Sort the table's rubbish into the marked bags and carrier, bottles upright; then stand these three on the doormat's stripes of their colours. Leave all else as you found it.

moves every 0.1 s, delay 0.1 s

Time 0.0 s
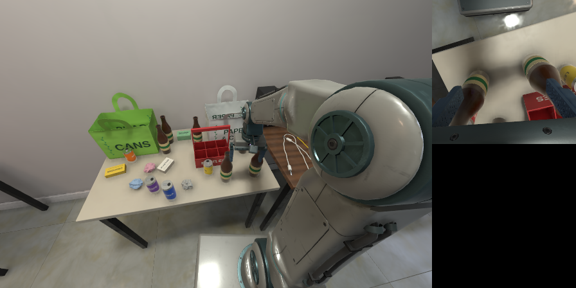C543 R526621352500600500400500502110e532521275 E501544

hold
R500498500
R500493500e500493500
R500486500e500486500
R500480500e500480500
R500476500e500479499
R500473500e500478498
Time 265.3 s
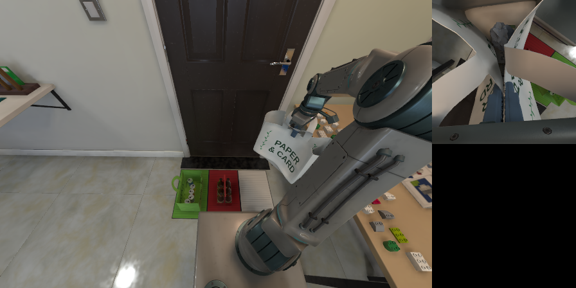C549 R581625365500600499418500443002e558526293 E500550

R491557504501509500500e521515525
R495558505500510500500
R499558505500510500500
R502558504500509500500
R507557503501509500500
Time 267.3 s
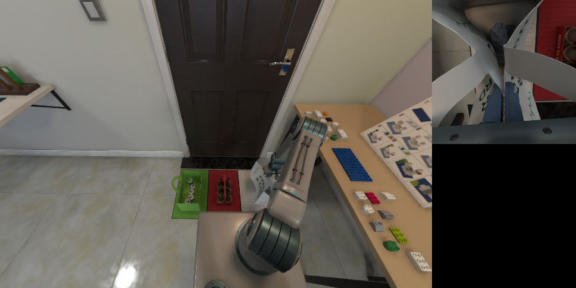C549 R588745374499600499400499498002e581606348 E500550

R500558501
R500558500500501499500
R500557500
R499556500500501500500
R500549500501501500500
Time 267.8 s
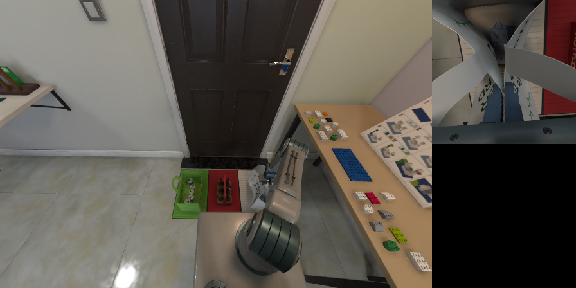C549 R588775375500600499400500500002e579637347 E500550

R500542499
R500536500
R500533500
R500528501
R500522500
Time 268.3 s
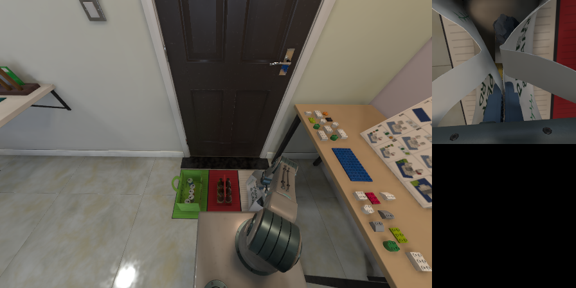C549 R588795375500600500400500501002e575659339 E500550

R500513500
hold
R500500500500501500500
hold
hold
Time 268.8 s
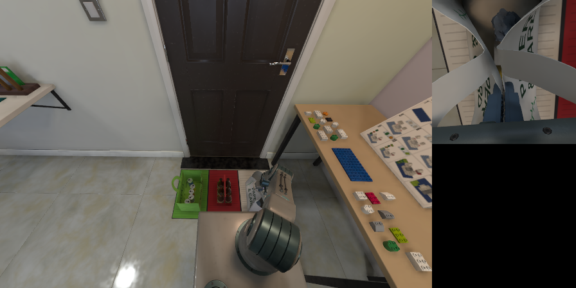C549 R588800375500600500400500502002e574663337 E500550

hold
R500499500500500500540
R500496500500500500540
R500486500500500500540
R500476500500500500517
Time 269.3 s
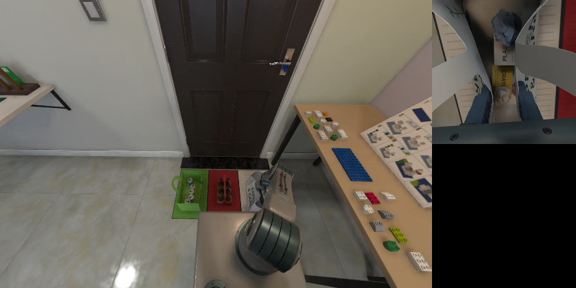C549 R588799374500600500400500502044e575660339 E500550

R500468500
R500465500
R500460500
R500456500
R500451500
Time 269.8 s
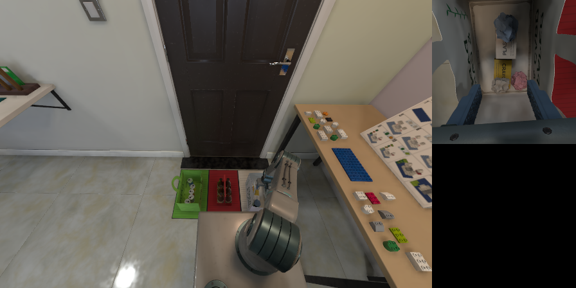C549 R588781374500600500400500502059e578637347 E500550

R500449500
R500447500
R500447500500500500540
R500447501500500500540
R500447500499500500540
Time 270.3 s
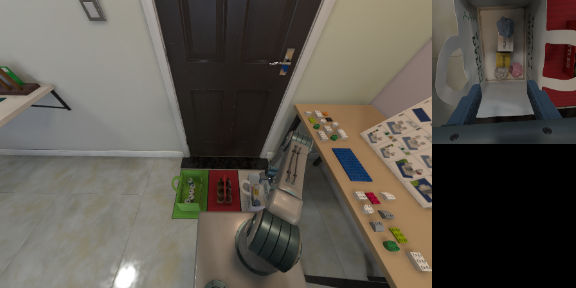C549 R588755374500600501400500502082e579610349 E500550

R501448500499500501512
R500452500
R500462500
R499473501e501477493
R500487500e502488495
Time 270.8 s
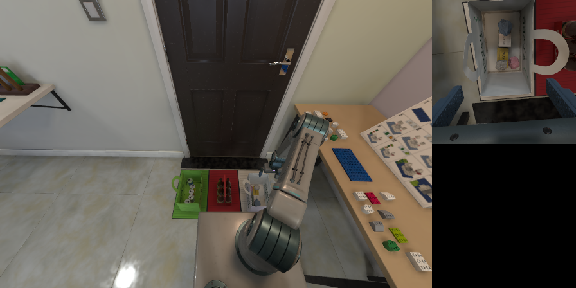C549 R588731374500600500400500502109e579589346 E500550

R501496500e501496498
R500500500
hold
hold
hold
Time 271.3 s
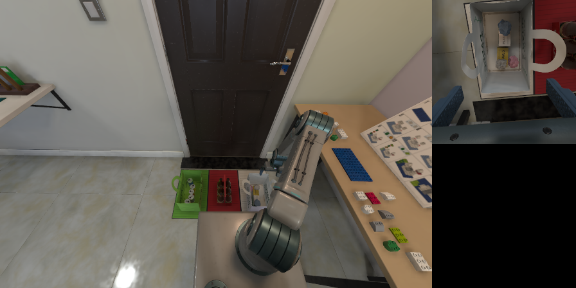C549 R588729374499600500400499502109e580588345 E500550

hold
hold
hold
hold
hold
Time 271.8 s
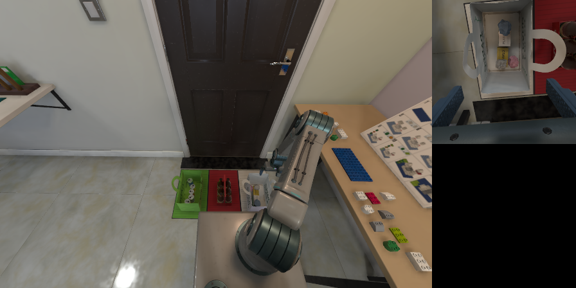C549 R588729374499600500400499502109e580588345 E500550

hold
hold
hold
hold
hold
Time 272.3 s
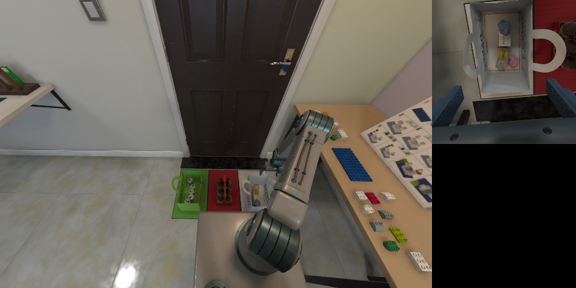C549 R588729374499600500400499502109e580588345 E500550

done
